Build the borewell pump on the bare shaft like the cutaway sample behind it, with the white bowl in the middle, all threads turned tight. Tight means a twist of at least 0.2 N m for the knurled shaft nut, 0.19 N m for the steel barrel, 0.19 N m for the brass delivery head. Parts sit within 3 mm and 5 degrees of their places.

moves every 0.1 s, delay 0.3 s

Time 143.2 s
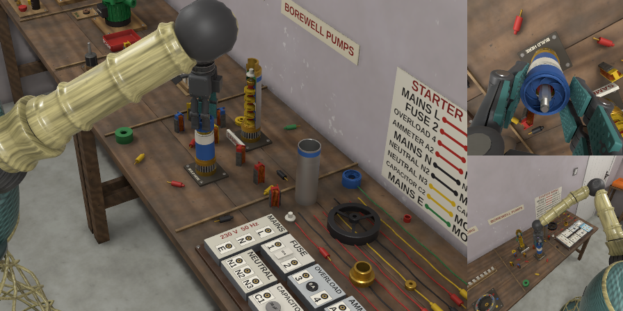C536 R478766655500600500527500596050e485649551

hold
hold
R500501500500500500512
hold
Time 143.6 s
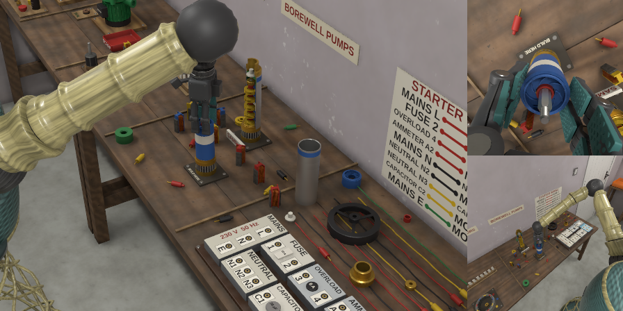C536 R478769655500600500527500596050e486650552

hold
hold
R499498501
R499487501
R500475500
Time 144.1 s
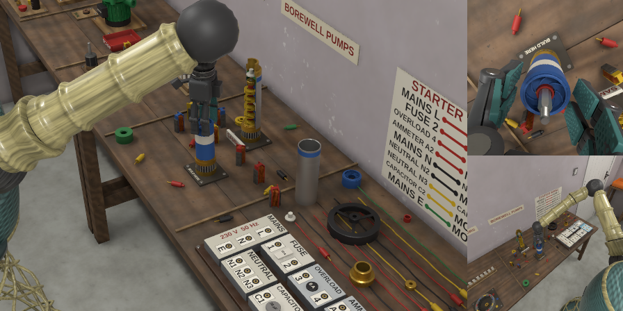C536 R478769655500600500527500596062e486650552

R500466500500501500500e495490487
R499464501500503500500e494490487
R500472504500506501500
R500481507500510501500
